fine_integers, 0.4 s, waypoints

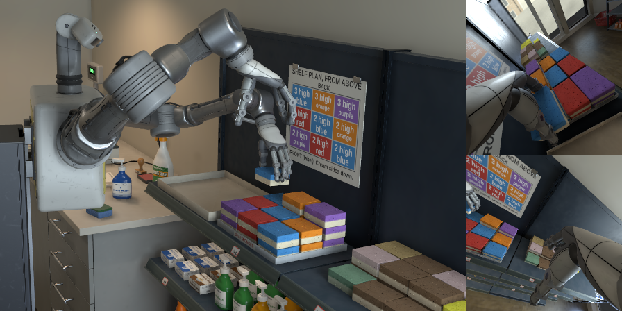R 465 -314 417, 0 0 -100, 100 0 0, 104, tips 9 -10 133, 25 112 135, 7 113 135, -11 113 131. L 665 139 150, -1 0 -100, -20 98 0, 96, tips 10 4 135, 25 -107 135, 7 -108 136, -11 -108 131. Base. Camera -85 -1800 733, 30 92 -25, 95 -30 3
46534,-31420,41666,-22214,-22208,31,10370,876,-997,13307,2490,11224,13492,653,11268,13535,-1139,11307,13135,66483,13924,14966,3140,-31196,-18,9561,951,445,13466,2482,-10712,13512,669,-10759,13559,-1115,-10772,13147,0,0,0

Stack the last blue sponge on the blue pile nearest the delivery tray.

46542,-31477,41651,-22205,-22204,20,10370,877,-993,13308,2491,11221,13493,655,11266,13535,-1140,11305,13136,67938,11858,12876,3104,-31276,27,7759,839,-43,13504,2497,-10144,13637,668,-10559,13559,-1115,-10675,13146,1,1,-1
